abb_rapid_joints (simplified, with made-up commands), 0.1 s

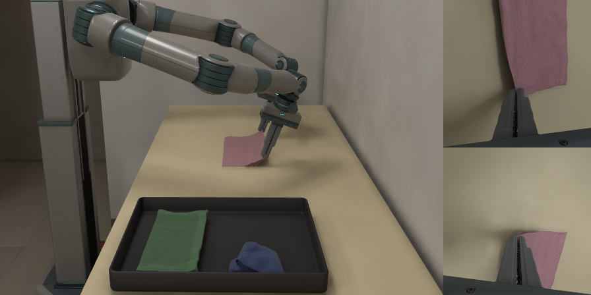R joints 73 27 -89 72 -89 92 -46, 619 -185 46, -33 1 -94, -94 -3 33, 3. L joints 78 18 -99 68 99 -87 -39, 621 109 44, -34 1 -94, -94 -4 34, 3. Torso joints 764. Base. Camera 518 -1888 653, -3 94 -33, 100 3 -1
T_ROB_R: MoveAbsJ [72.9,26.9,-88.6,72.4,-88.5,92.4,-46.4], v10, fine, tool0;
T_ROB_R: g_MoveTo 2.6;
T_ROB_L: MoveAbsJ [78.0,18.0,-99.0,68.1,98.8,-86.8,-38.7], v10, fine, tool0;
T_ROB_L: g_MoveTo 2.6;
Set_torso [763.7];
Set_base [0.0,0.0,0.0];

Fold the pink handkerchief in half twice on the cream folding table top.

T_ROB_R: MoveAbsJ [72.2,22.3,-89.1,61.2,-87.6,93.8,-52.8], v500, fine, tool0;
T_ROB_R: g_MoveTo 6.2;
T_ROB_L: MoveAbsJ [76.2,13.5,-98.8,56.3,100.0,-89.1,-45.7], v500, fine, tool0;
T_ROB_L: g_MoveTo 6.2;
